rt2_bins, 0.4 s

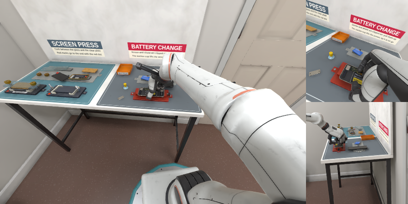R 527 109 25, 6 34 -94, 98 -22 -2, 22, tips 24 36 155, 24 97 156, 9 62 105, -14 57 94, -31 55 84. Camera 21 146 457, 70 -9 -71, -12 -99 0

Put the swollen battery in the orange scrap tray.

0 128 128 128 128 128 128 250 129 138 123 130 119 123 128 128 124 128 128 126 129 128 126
